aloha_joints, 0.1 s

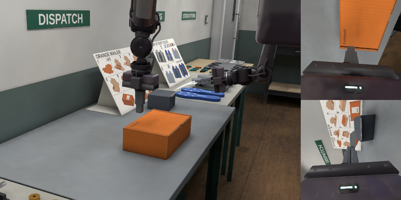R joints 34 76 -117 96 71 -8 -16, 418 -414 153, 97 7 -22, -22 -1 -97, 0. L joints 93 20 -122 91 -59 3 70, 473 91 148, 0 0 -100, -100 0 0, 0. Torso joints 891. Base. Camera 21 1068 477, 38 -89 -27, -92 -40 4
[1.630, 0.357, -2.129, 1.583, -1.029, 0.046, 1.221, 0.00, 0.593, 1.326, -2.045, 1.667, 1.243, -0.140, -0.275, 0.00, 0.891, 0.000, 0.000, 0.000]

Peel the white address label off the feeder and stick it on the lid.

[1.629, 0.355, -2.129, 1.579, -1.027, 0.047, 1.220, 0.00, 0.571, 1.272, -2.036, 1.761, 1.282, -0.205, -0.407, 0.00, 0.891, 0.000, 0.000, 0.000]
